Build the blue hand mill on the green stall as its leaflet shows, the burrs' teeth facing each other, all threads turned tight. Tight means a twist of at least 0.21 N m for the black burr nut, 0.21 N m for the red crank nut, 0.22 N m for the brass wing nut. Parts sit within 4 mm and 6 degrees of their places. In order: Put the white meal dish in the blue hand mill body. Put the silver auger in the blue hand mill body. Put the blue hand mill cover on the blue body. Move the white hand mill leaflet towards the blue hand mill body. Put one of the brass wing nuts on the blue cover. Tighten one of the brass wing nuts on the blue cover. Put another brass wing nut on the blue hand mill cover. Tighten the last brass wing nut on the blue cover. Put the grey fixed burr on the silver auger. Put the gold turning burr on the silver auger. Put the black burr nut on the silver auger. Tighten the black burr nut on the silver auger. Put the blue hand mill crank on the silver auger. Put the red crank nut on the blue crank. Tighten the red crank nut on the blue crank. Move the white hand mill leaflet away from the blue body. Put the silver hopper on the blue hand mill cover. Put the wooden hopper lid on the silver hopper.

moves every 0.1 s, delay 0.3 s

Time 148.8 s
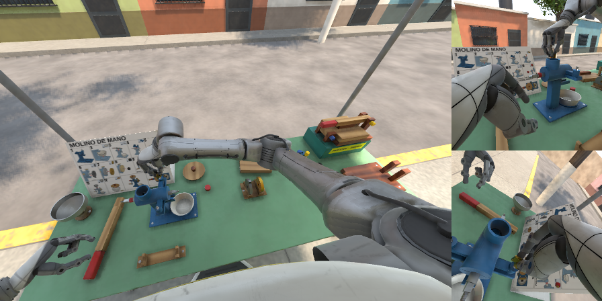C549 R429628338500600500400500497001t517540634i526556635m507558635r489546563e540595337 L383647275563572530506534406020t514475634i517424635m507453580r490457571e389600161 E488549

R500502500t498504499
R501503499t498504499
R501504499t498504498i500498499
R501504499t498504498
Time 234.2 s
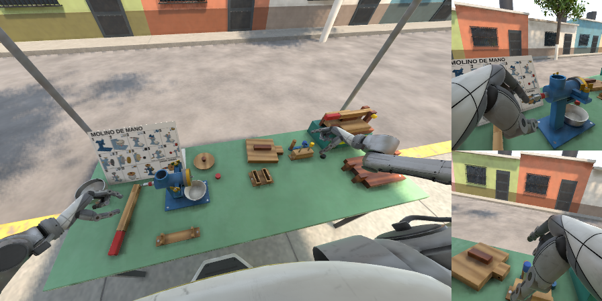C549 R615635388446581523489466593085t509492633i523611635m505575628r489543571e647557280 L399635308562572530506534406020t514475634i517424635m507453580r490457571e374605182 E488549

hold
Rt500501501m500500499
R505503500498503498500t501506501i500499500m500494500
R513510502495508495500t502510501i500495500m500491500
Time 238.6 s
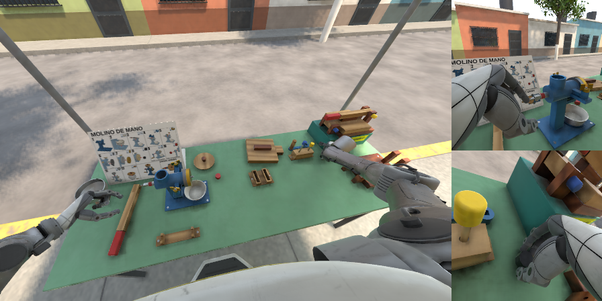C549 R653683404500600500555500584027t515530634i525573635m507573635r489544571e623595304 L399635308562572530506534406020t514475634i517424635m507453580r490457571e374605182 E488549

Rt502524493i499490497m499490496r500500497
Rt502526492i499488496m499488495r500500497
Rt502521494m499490497r500500497
R500497499t501520494m500490497r500500497
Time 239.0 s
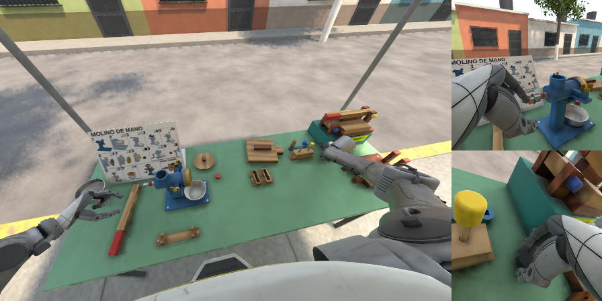C549 R653683404500600500555500584025t515530633i526571635m507572635r489543570e623595304 L399635308562572530506534406020t514475634i517424635m507453580r490457571e374605182 E488549

R499487499t501520494r500500497
R497476497t501519494m500491497r500501497e516482494
R489469490499501503500t501520494r500501497
R479469481497501506500t501522493i498488496m500490496r500501497
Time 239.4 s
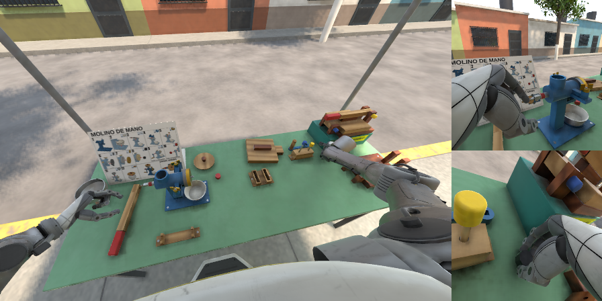C549 R653681404500600500555500584023t516532634i526571635m507570635r489543566e625594303 L399635308562572530506534406020t514475634i517424635m507453580r490457571e374605182 E488549

R469471474496502509500t502524492i497487496m500489496r500501497
R462474471495502510500t502524491i497486496
R458477471495502511500t501524492r500501498
R457479472494502512500t501523492i498487496r500502499
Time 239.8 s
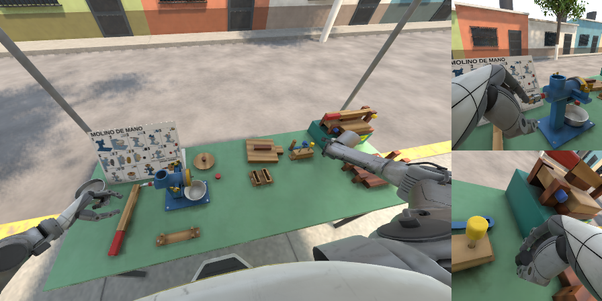C549 R647670399495600498556504583022t516532634i526571635m507570635r489544562e635583295 L399635308563572530506534406020t514475634i517424635m507453580r490457571e374605182 E488549

R456481473494502513500t501523492
R454482475494502513500t501523492e508479495
R453484476493502512500t501522492m499490496
R452485477493503513500t501522493
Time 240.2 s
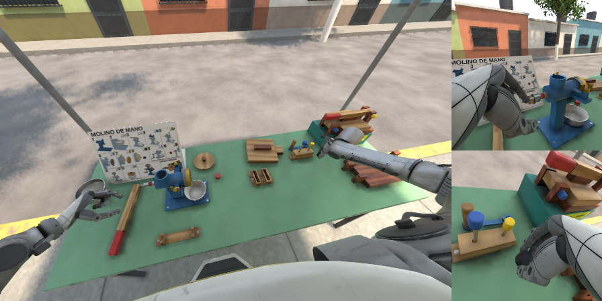C549 R629661388480598492557518580022t516532634i525571635m507570635r489546560e642573288 L399635308563572530506534406020t514475634i517424635m507453580r490457571e374605182 E488549

R450487478494503513500t501522493
R450488480494502513500t501522493m500490496
R449491482493502513500t501522493
R448492483493503513500t500522492i499488496
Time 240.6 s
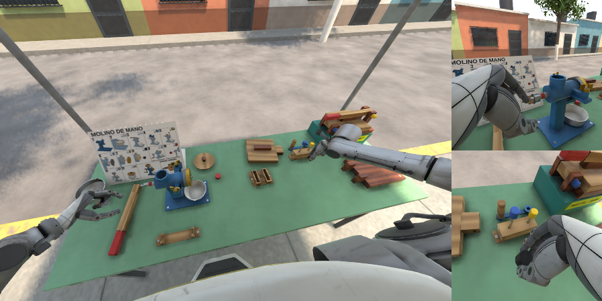C549 R606654377461591486556536575022t516532634i525571635m506570635r489547560e644568286 L399635308562572530506534406020t514475634i517424635m507453580r490457571e374605182 E488549

R447494484494503514500t500522492
R447495485494502514500t500521493
R446496486494502513500t500522492
R446497487494503513500t500522492i498487496e491518509
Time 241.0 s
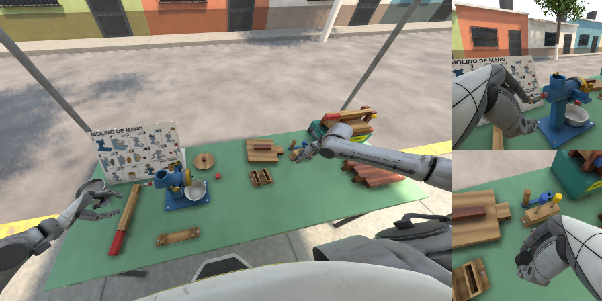C549 R584651370445581480551552569022t516532633i526571635m506570635r489547560e643570287 L399635308562572530506534406020t514475634i517424635m507453580r490457571e374605182 E488549

R446498488494503513500t500519494i498489497m500491497e489520510
R447499489494503513500t500521493i498488497m500490496e487523510
R447500489494503513500t500523492i498487496
R446500490495503513500t500522492
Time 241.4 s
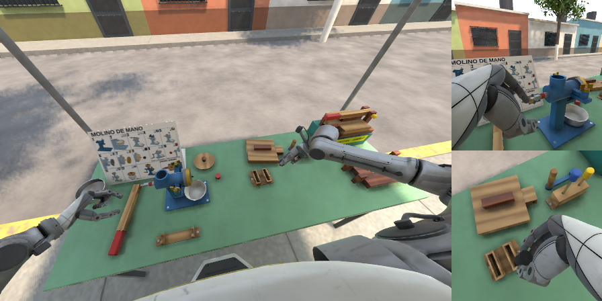C549 R561649364430567476542566562022t516532633i526571635m506570635r489547560e639578291 L399635308562572530506534406020t514475634i517424635m507453580r490457571e374605182 E488549

R446500490495503513500t500522493
R447501489494503513500t500522493
R447501489494503513500t499522492i498488496
R447500490495503513500t499522492
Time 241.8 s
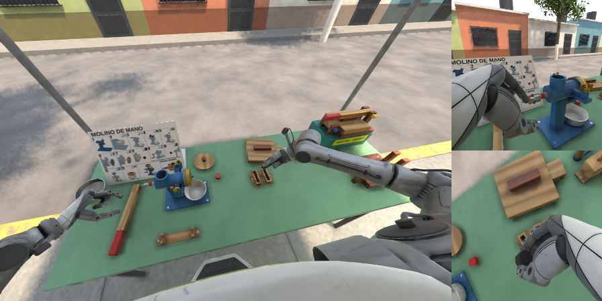C549 R537649360418551475532578555022t516532633i525571635m507570635r489547560e632590294 L399635308562572530506534406020t514475634i517424635m507453580r490457571e375605182 E488549

R447499489495503512500t499522492
R447499488495503512500t499522492
R447499488495503513500t499519494i499489497m500491497
R447499487495503513500t499521493i499488497m500490496
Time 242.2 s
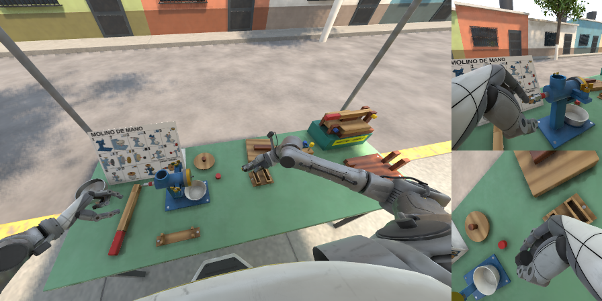C549 R517649357410535475520586548022t516532633i525571635m507570635r489547560e622604296 L399635308562572530506534406020t514475634i517424635m507453580r490457571e375605182 E488549

R447498486495503513500t499523492i499487496
R448497485494503512500t499523492i498487496e467528498
R452496485495503511500t499522493e467525497
R457496487496503509500t499522493
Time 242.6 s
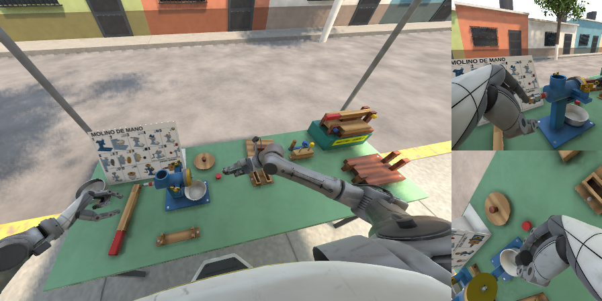C549 R494648352404516476506591540022t516532633i526571635m507570635r489547560e609617296 L399635308562572530506534406020t514475634i517424635m507453580r490457571e375605182 E488549

R467497490t499522493
R477499493t499522493i498488497
R488499496t498519494i498490497m500492497
Rt497514496i499492498m500494498
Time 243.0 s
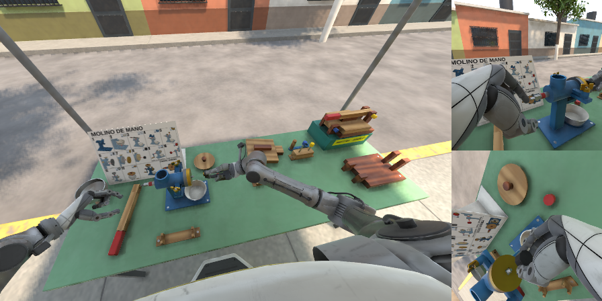C549 R474646346402501479494594533022t516532633i526571635m507570635r489547560e596626295 L399635308563572530506534406020t514475634i517424635m507453580r490457571e375605182 E488549

Rt497514496
Rt497514496
Rt497515496
Rt497515496
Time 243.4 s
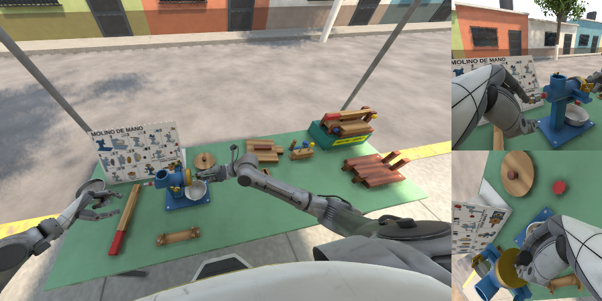C549 R469645345402501480494594534023t515532634i526571635m507570635r489547560e593628294 L399635308563572530506534406020t514475634i517424635m507453580r490457571e375605182 E488549

R502499499t497515496
Rt497515496
R502499500500500501500t497515496
Rt497515496
Rt497514496
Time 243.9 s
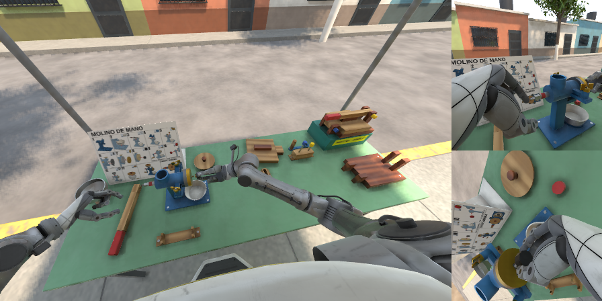C549 R470645345402501480494594534023t515531634i526571635m507570635r489547560e593628294 L399635308563572530506534406020t514475634i517424635m507453580r490457571e375605182 E488549

Rt497514496
R499499498500500499500t497514496
R496499496500502498500t497514496
R494498496t497514496
R494499497t497514496
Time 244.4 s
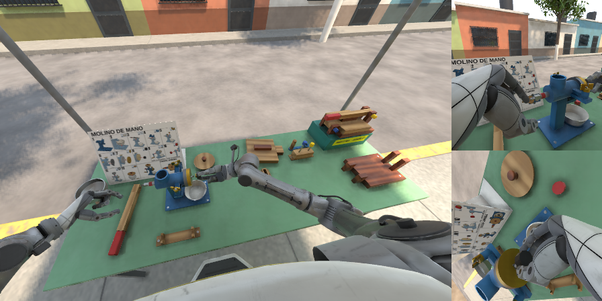C549 R469645345402501480494594534023t515531634i526571635m507570635r489547560e593628294 L399635308563572530506534406020t514475634i517424635m507453580r490457571e375605182 E488549

R495499498501500500500t497514496
Rt498517495i498491498m500493498
Rt498520493i498490497m500492497
Rt498523492i498488496m499491496
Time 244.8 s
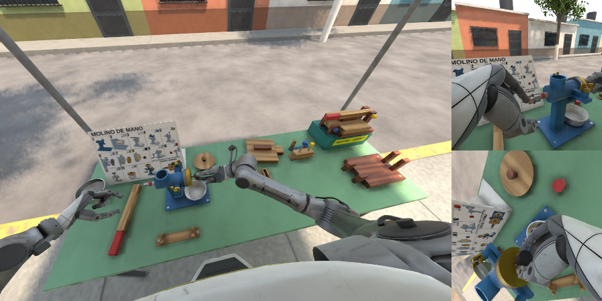C549 R467645345402502482496594534023t515531634i526571635m507570634r489547560e590629294 L399635308563572530506534406020t514475634i517424635m507453580r490457571e375605182 E488549

Rt498522492
R500499499500500500500t498522492
R503499499500500499500t498524491i498487496m500490496
R504499500t499525491i498486496m500489496
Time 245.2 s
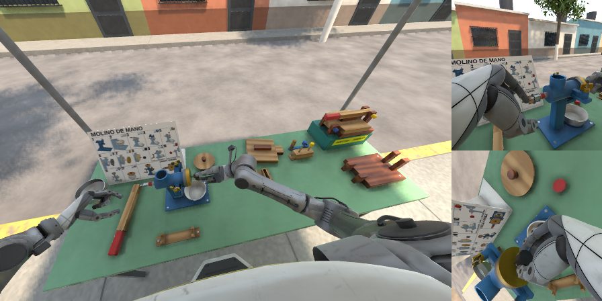C549 R467645344402502482496594534022t516532633i526571635m506570634r489547560e590629293 L399635308563572530506534406020t514475634i517424635m507453580r490457571e375605182 E488549

Rt499526491
R501499500t498525491
R500499499t497518494i499490497m500493498
Rt497516495m500494498
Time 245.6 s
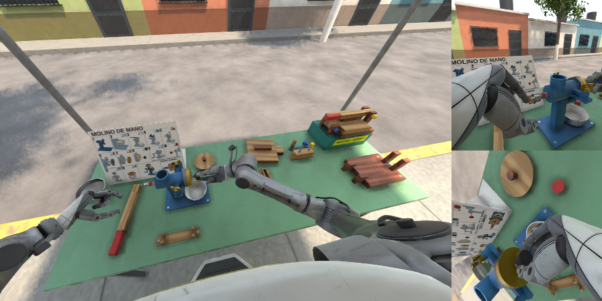C549 R468645345402503482497594534022t516532633i526571635m507570634r489547560e591629294 L399635308563572530506534406020t514475634i517424635m507453580r490457571e375605182 E488549

R500498499t497515495i498491498
R500498499t496515496
R500498498t496515496
R500499497t496515495
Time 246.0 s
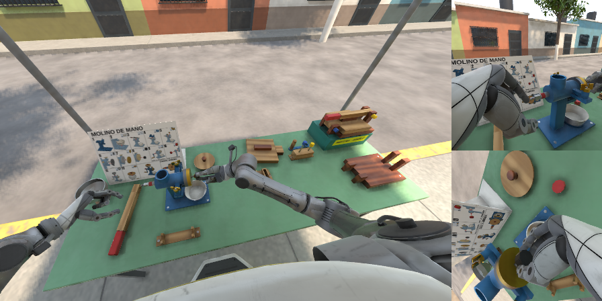C549 R468645345402503482497594534023t516532633i526571635m507570634r489547560e591629294 L399635308563572530506534406020t514475634i517424635m507453580r490457571e375605182 E488549

R500500498t496515495m500494498
R500501499t496515495
Rt496515495
R500501500t496516495
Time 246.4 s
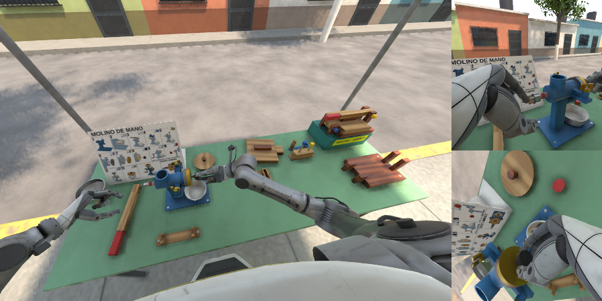C549 R467645344402503482497594534023t516532633i525571635m507570634r489547560e591629293 L399635308563572530506534406020t514475634i517424635m507453580r490457571e375605182 E488549

Rt496517495
R500499500t497519494i499491497m500494498
Rt497522493i499490497m500493497
R500499500t497524492i499488497m500491497
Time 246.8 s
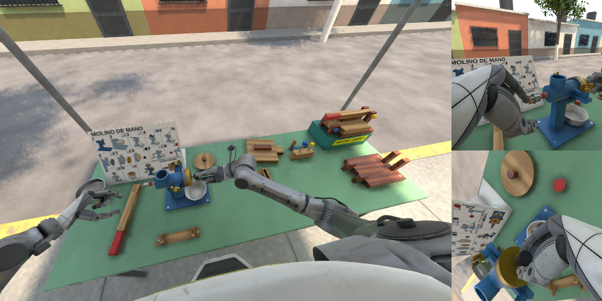C549 R467646344402503482496594534023t515531633i525570635m507569634r489547560e590630294 L399635308563572530506534406020t514475634i517424635m507453580r490457571e375605182 E488549

R500498500t497522493i499490497m500493497
R500499499t497524491i498488496m500492497
Rt497525491m499491497
Rt497524492
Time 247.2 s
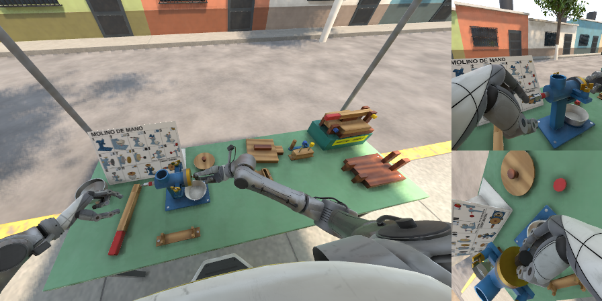C549 R467645344402503482497594534022t515531633i526570635m507569634r489547560e590630294 L399635308563572530506534406020t514475634i517424635m507453580r490457571e375605182 E488549

Rt496516495i499492497m500495498
Rt496515495
Rt495515495i499492498
Rt496517495
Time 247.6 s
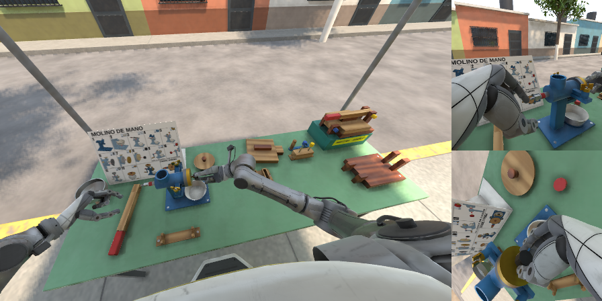C549 R466645344402503482497594534023t515531633i526571635m507570634r489547560e590630294 L399635308563572530506534406020t514475634i517424635m507453580r490457571e375605182 E488549

R500499499t496518495i498491498m500494498
R497499499t496519494
R496499499494500498500t496519494
R498499499483500496500t496518494
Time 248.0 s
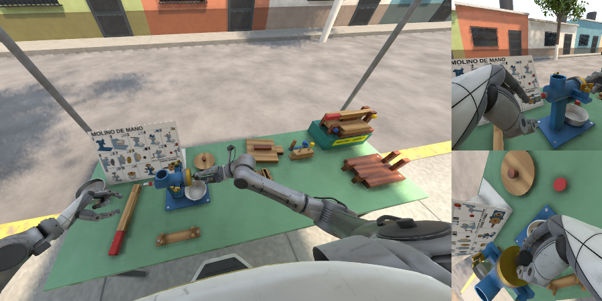C549 R466645344402503482497594534023t515531633i526571635m507570634r489547560e590630294 L399635308563572530506534406020t514475634i517424635m507453580r490457571e375605182 E488549

R501500500473500494500t496521493i499489497m500492497
R501500501467500493500t497523492i499488496m499491497e493484531
R501500501464500492500t497526491i498487496m499490497
R501500500463500492500t497526491m499491497
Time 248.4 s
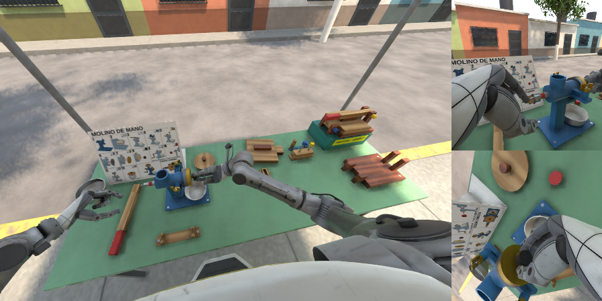C549 R465645344402504481501599513023t515531633i525571635m507570634r489547560e587628299 L399635308563572530506534406020t514475634i517424635m507453580r490457571e375605183 E488549

R501500501462499492500t497526491i498489497
R501500500462499492500t497525491m500493497
R500499500465499492500t497524492i499490497
R500499500471499493500t496523492
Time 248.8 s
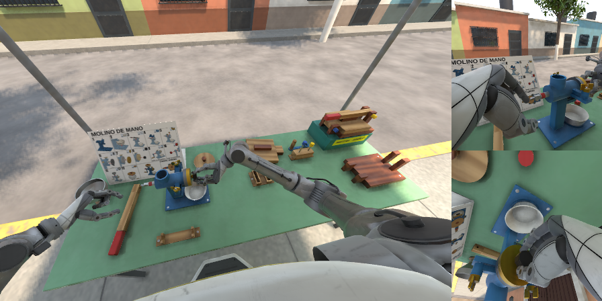C549 R465645344402504480512591461022t515531634i525570635m507569634r489547560e582622311 L399635308563572530506534406020t514475634i517424635m507453580r490457571e375605182 E488549

R501500500480499496500t496522492i499491497m500494497
R501500499490499498500t496521493m500494498
Rt496521493
R501500499t496522493m500493498
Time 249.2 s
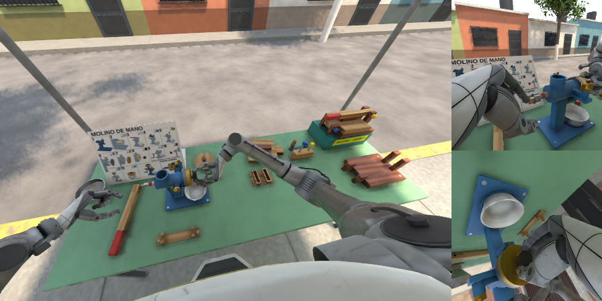C549 R465645344403504477519566428022t515531633i526570635m507569634r489547560e576619316 L399635308563572530506534406020t514475634i517424635m507453580r490457571e375605182 E488549

Rt496522492i498490497
Rt498511497i499495499m500496499
Rt500499500i500499500m499500500
Ri500501500m500501500
hold
Rt500500499i500501500m500501500
Ri500501500m500501500
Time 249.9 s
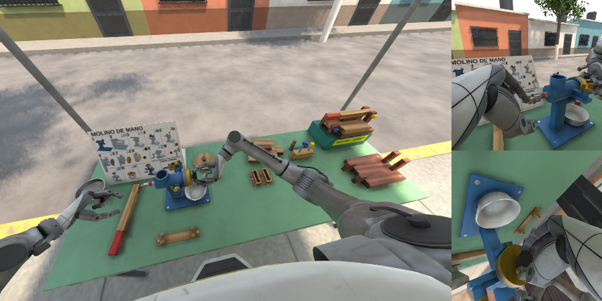C549 R465645344403504477520564426027t515529633i526572635m507571635r489547560e575619317 L399635308563572530506534406020t514475634i517424635m507453580r490457571e375605182 E488549

Rt499496500i500505500m500506500
Rt499494501i500506500m500506500r500498505
Rm500505500
Rr500499506
R502500499506502504500t500499500r500499506
R502501499516504511500r500499505
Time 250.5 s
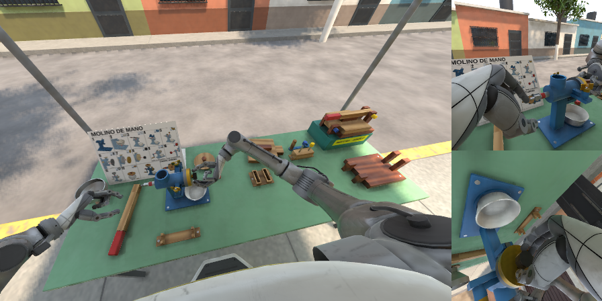C549 R465645344403504477520564426038t514524634i526577635m507577635r489545564e575619317 L399635308563572530506534406020t514475634i517424635m507453580r490457571e375605182 E488549

R503502499526506517500t500501500r500499504
R503502498534507522500
R503502499535508523500
R503502499530507520500
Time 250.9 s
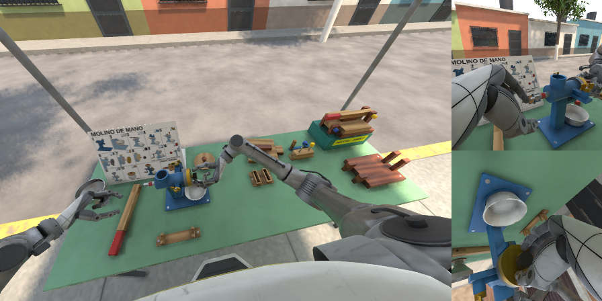C549 R465646344402495481507580441039t514523634i526578635m507578635r489544570e580623310 L399635308563572530506534406020t514475634i517424635m507453580r490457571e375605182 E488549

R502502500532505516500
R501500502543502514500
R501499502552501513500
R501498501556501512500
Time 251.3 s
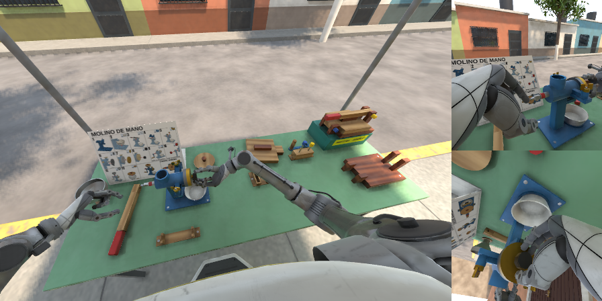C549 R466646344405475481478596485038t514524634i526578635m507578635r489544571e584631295 L399635308563572530506534406020t514475634i517424635m507453580r490457571e375605182 E488549

R501498501556501512500
R501497501556501512500
R501498501554501512500
R501498501552501512500e490507488
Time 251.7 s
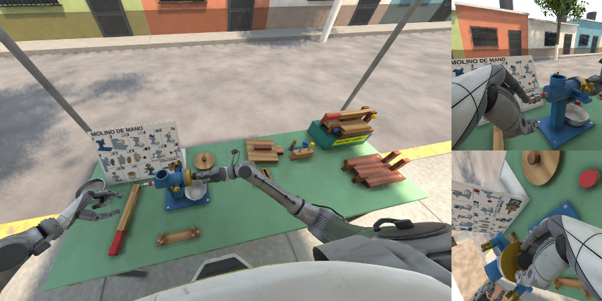C549 R466645345409481463462574555038t514524634i526578635m507578635r489544571e585635285 L399635308563572530506534406020t514475634i517424635m507453580r490457571e375605182 E488549

R501498500550501511500e476512481
R501497499550500511500
R501497498552500511500
R501497499554500512500e469507499
